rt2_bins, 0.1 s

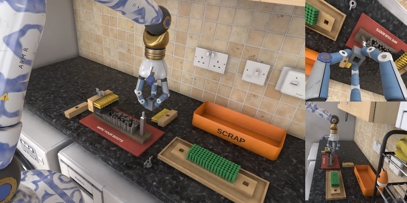R 528 0 164, 0 0 -100, 0 100 0, 28, tips 0 -21 146, 21 8 148, -21 9 148. Base. Camera 25 -342 526, 71 48 -51, 59 -81 6

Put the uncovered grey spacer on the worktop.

0 138 120 117 128 127 127 232 128 128 128 128 128 128 128 128 128 128 128 128
